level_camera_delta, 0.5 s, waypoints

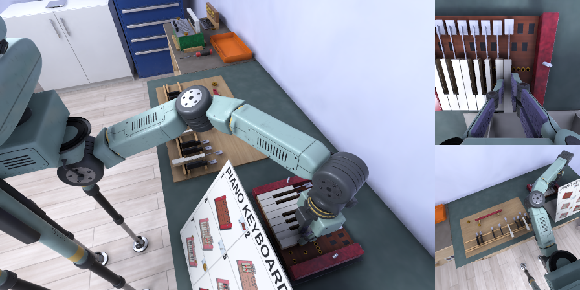R 198 581 228, 0 100 0, 28 0 -96, 13. Base. Camera 641, -3 73 68, 100 4 0

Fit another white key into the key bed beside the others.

R500498500500500500515 B500500500
